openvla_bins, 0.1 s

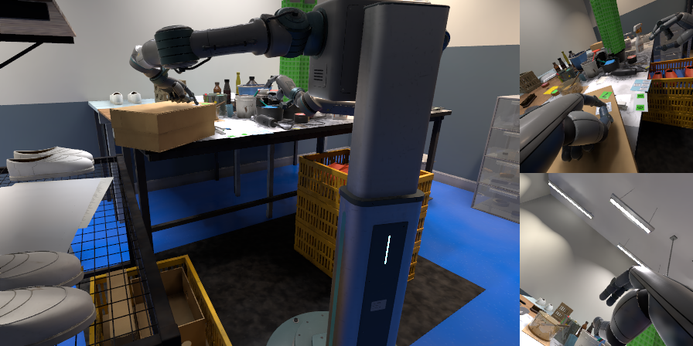R 38 -327 1294, -56 10 83, -20 -98 -2, 27, tips 15 27 121, 24 69 123, 6 69 123, -8 31 78, -18 32 70. L -271 -240 1197, 34 90 29, -26 38 -89, 0, tips 33 -78 94, 29 -110 116, 6 -29 74, -8 -26 69, -19 -28 64. Camera 1083, 1 -95 -32

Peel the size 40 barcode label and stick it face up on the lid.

129 128 129 128 129 129 74 128 128 128 128 128 128 128 128 128 128 128 128 128 128 128 128 128 128 128 128 128 0 128 128 128 128 128 128 128 128 128 128 128 128 128 128 128
